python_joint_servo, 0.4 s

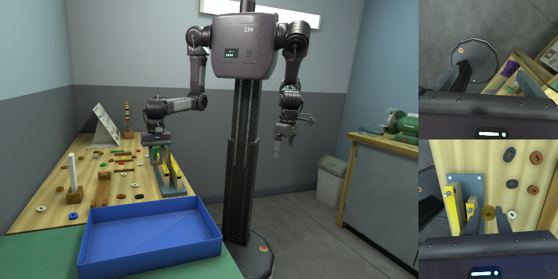R joints -2 -2 9 94 -37 -93 -19, 430 -228 913, 0 1 -100, 72 -69 -1, 27. L joints -47 -3 2 135 7 -88 59, 222 240 970, 0 0 -100, 93 -36 0, 110. Torso joints 930. Base. Camera 1185 283 1252, -90 -35 -26, -37 93 5
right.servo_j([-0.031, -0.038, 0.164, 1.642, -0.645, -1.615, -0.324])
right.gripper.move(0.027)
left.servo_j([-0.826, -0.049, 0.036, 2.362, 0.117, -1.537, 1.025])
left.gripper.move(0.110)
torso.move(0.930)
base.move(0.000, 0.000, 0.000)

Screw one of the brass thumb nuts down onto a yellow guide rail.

right.servo_j([-0.096, -0.009, -0.093, 1.695, -0.446, -1.605, 0.007])
right.gripper.move(0.000)
